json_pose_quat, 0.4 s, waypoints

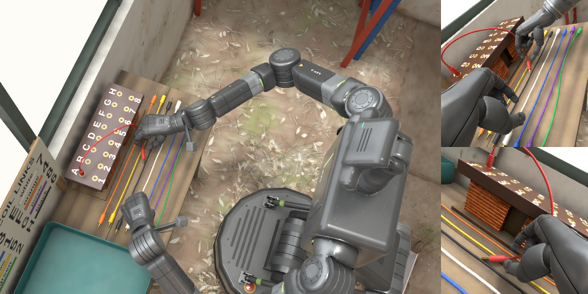R 586 -38 43, 26 33 -91, 92 21 34, 9, tips 15 29 124, 15 63 125, 6 44 74, -10 40 66, -21 39 59. L 502 147 95, -4 -25 -97, -71 69 -14, 9, tips 15 -31 125, 15 -64 126, 6 -44 74, -10 -40 66, -21 -39 59. Base. Camera 341 439 1509, 1 -35 -94, -94 -32 10
{"right": {"position": [0.586, -0.038, 0.043], "rotation": [0.006, 0.590, 0.778, 0.214], "gripper": 0.009, "thumb": [0.015, 0.029, 0.124], "index": [0.015, 0.063, 0.125], "middle": [0.006, 0.044, 0.074], "ring": [-0.010, 0.040, 0.066], "little": [-0.021, 0.039, 0.059]}, "left": {"position": [0.502, 0.147, 0.095], "rotation": [0.068, 0.379, -0.917, 0.106], "gripper": 0.009, "thumb": [0.015, -0.031, 0.125], "index": [0.015, -0.064, 0.126], "middle": [0.006, -0.044, 0.074], "ring": [-0.010, -0.040, 0.066], "little": [-0.021, -0.039, 0.059]}, "base": [0.000, 0.000, 0.000]}

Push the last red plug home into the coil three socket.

{"right": {"position": [0.587, -0.040, 0.027], "rotation": [0.002, 0.575, 0.783, 0.236], "gripper": 0.000, "thumb": [0.015, 0.034, 0.123], "index": [0.016, 0.059, 0.124], "middle": [0.006, 0.044, 0.072], "ring": [-0.010, 0.041, 0.065], "little": [-0.021, 0.039, 0.058]}, "left": {"index": [0.015, -0.065, 0.126], "middle": [0.006, -0.043, 0.073], "ring": [-0.010, -0.041, 0.065]}}
